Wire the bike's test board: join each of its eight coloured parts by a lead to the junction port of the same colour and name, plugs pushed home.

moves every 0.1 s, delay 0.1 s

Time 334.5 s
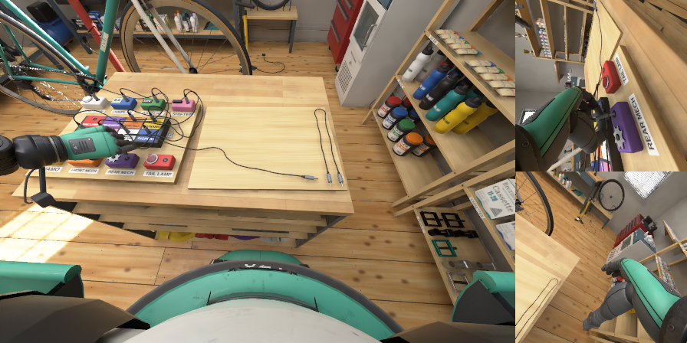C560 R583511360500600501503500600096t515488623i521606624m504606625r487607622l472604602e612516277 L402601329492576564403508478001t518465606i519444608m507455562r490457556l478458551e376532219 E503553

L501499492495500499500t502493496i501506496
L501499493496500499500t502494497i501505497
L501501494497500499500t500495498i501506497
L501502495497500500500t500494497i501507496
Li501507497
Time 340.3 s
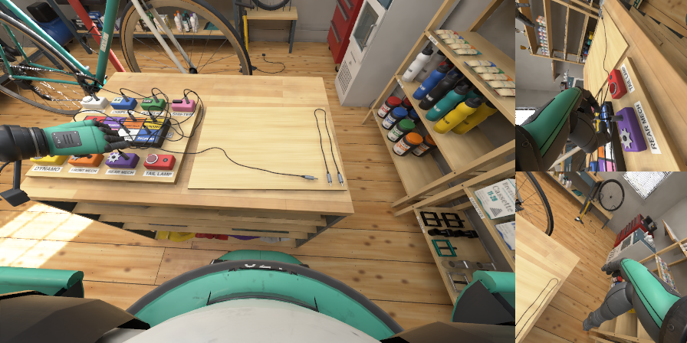C560 R583511360500600501503499600096t515488623i521606624m504606625r487607622l472604602e612516277 L403593325493582557403508477009t518470606i518435607m506457574r490460566l479461560e377529216 E503553

L511499504
L509504502
L505507501
L502509500
L500509499
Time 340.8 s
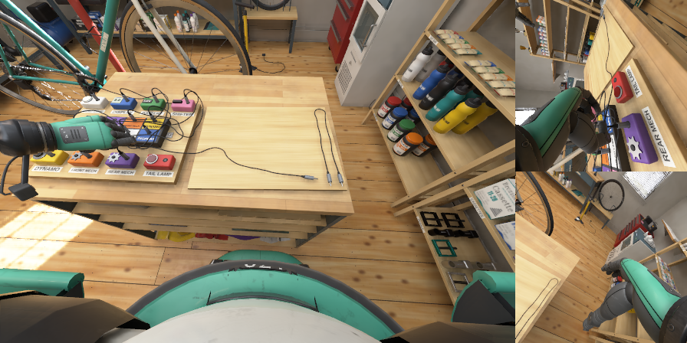C560 R583511360500600501503499600096t515488623i521606624m504606625r487607622l472604602e612516277 L407593327493582557403507477010t518471606i518436608m506457574r490460566l479461560e376529218 E503553

L499509499
L499511498t501500501
L498512498500500499500
L498511498t504502502
L499511499t506503503
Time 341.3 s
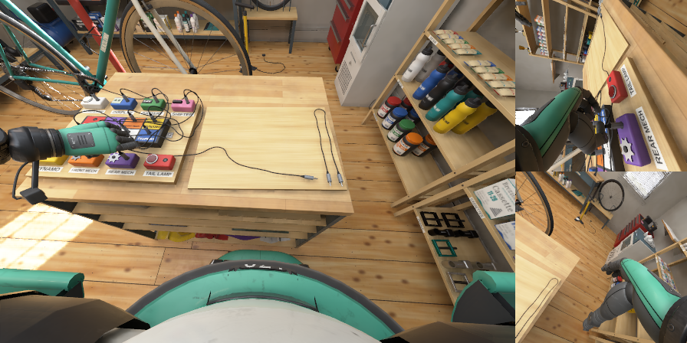C559 R583511360500600501503499600096t515488623i521606624m504606625r487607622l472604602e612516277 L406597327493581558403508477007t513468604i518436608m506457574r490460566l479461560e376529219 E503553

L499512500t507503504
L499512499t509504505
L499513499t510505505
L499513499t511506506
L500514498t512507507
L500514498t514508508
Lt515508508
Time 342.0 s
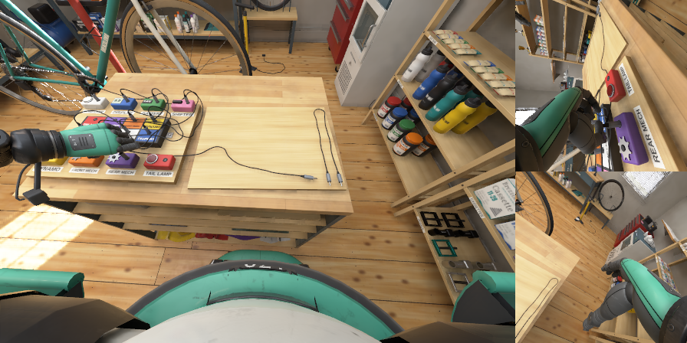C559 R583511360500600501503499600096t515488623i521606624m504606625r487607622l472604602e611516278 L406598327492581558403507477006t512467602i518436608m506457574r490460566l479461560e375530220 E503553

Lt516508508
Lt517509508
Lt517510508
Lt517510508
Lt518511508
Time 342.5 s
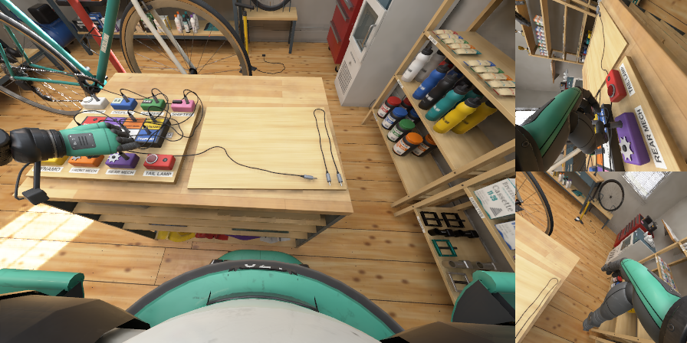C559 R583511360500600501503499600096t515488623i521606624m504606625r487607622l472604602e611516278 L406598328492581558403507477007t514468604i518436608m506457574r490460566l479461560e375530220 E503553

L499514498t518511508
L499512498
L498508497t518511507
L498502496
L498495494
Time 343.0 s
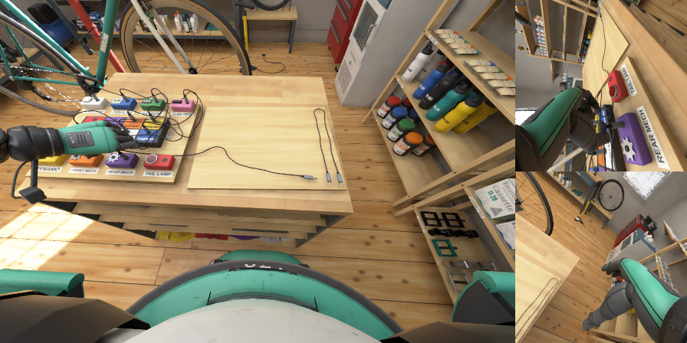C560 R583511360500600501503499600096t515488623i521606624m504606625r487607622l472604602e611516277 L406596327492581558403507477009t518470607i518436608m506457574r490460566l479461560e375529219 E503553

L499488492
L502479488499499498500t512508501e503498483
L509473487499497497500t501502499e504496481
L523477491497494495500t491494496e503493491
L537487496493492493500t490492495e500492503
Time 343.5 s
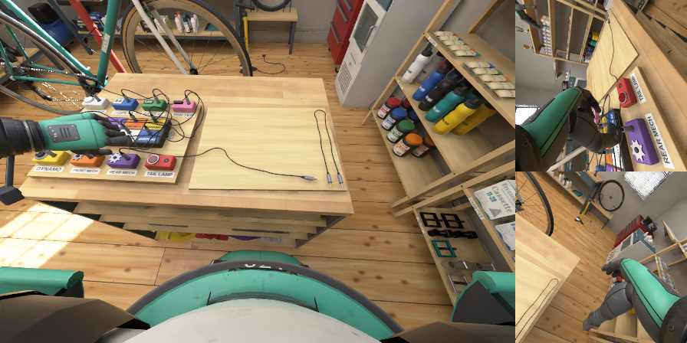C559 R583511360500600501503499600096t515488623i521606624m504606625r487607622l472604602e612516278 L410587323493583556404510474018t529479611i518436608m506457574r490460566l479461560e378528213 E503553

L546493503491489492500t491493496e497491516
L551496507491488491500t494497498
L553498508491487489500
L553498509490487489500
L553498510490487489500
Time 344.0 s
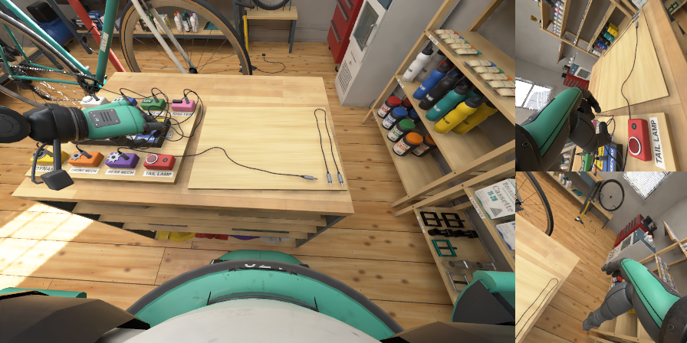C560 R583511360500600501503499600096t515488623i521606624m504606625r487607622l472604602e612516277 L436584325498592540414519452010t518471606i518436608m506457574r490460566l479461560e376524222 E503553

L553498510490487489500
L552498509490487490500
L552497506490487490500
L552497503491486490500
L552498500491486490500e515518546
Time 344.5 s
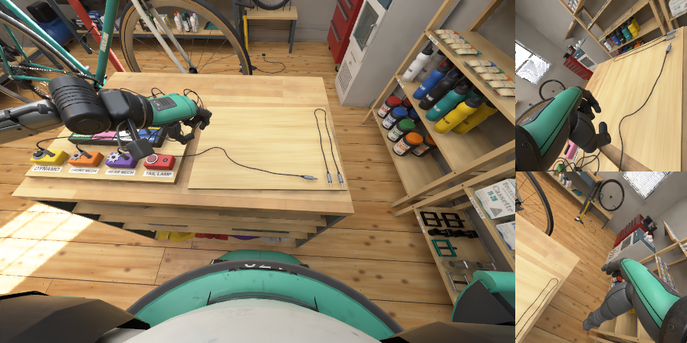C560 R583511360500600501503499600096t515488623i521606624m504606625r487607622l472604602e612516277 L465583329509597523432523430010t517471606i518436608m506457574r490460566l479461560e376534247 E503553

L551499497490487490500
L551498494490487490500
L550500490490487489500
L550502487490487489500
L548509485490487490500
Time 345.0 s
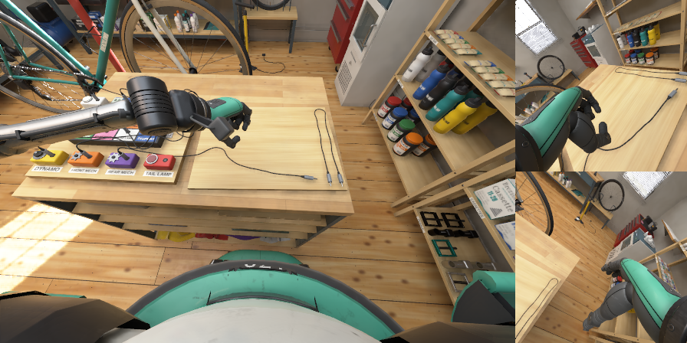C560 R583511360500600501503499600096t515488623i521606624m504606625r487607622l472604602e612516277 L493583326524597509456519412010t517471606i518436608m506457574r490460566l479461560e388545272 E503553

L546515483491487490500e536527527
L544522482491487490500e536529521
L543526482490487490500e538532515
L542527484490488490500e539534509
L540527487491489491500e537532504
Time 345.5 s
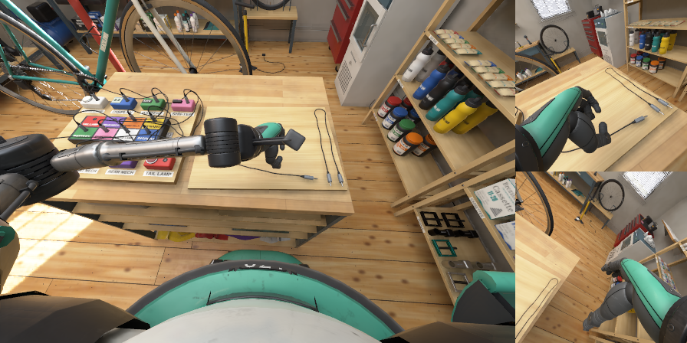C560 R583511360500600501503499600096t515488623i521606624m504606625r487607622l472604602e612516277 L519593317541591500481508402010t517471606i518436608m506457574r490460566l479461560e407561286 E503553

L531527491493491493500e529526499
L521524495496493495500e518519496
L509519498498497497500
L502512499
L499505500
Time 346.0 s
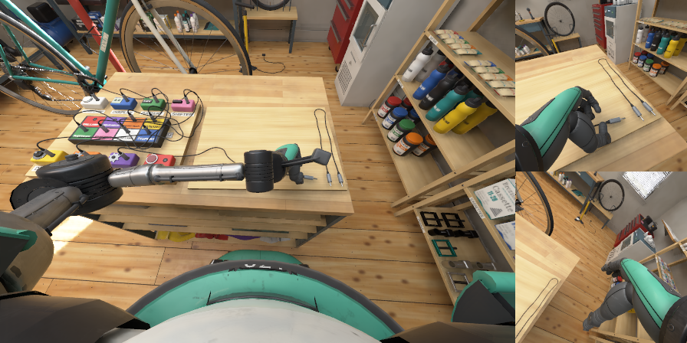C560 R583511360500600501503499600096t515488623i521606624m504606625r487607622l472604602e612516277 L532606314550587497494500400010t517471606i518436608m506457574r490460566l479461560e421573286 E503553

hold
L500500500
hold
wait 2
L505503500500502500500
L511507500500505500500
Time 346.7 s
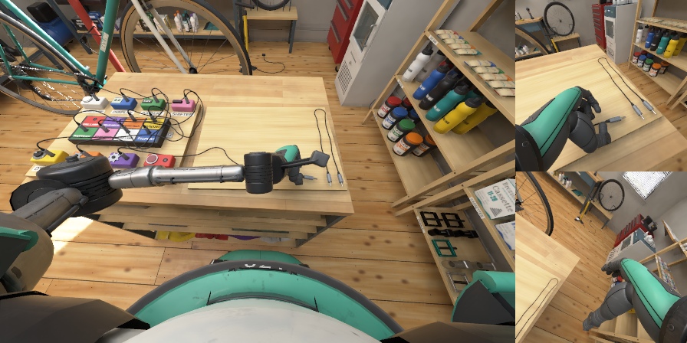C560 R583511360500600501503499600096t515488623i521606624m504606625r487607622l472604602e612516277 L531607314550587497494500400010t517471606i518436608m506457574r490460566l479461560e420573285 E503553

L516511499500507500500
L516513499500507500500
L512513499
L506511499500501500500
L502509499
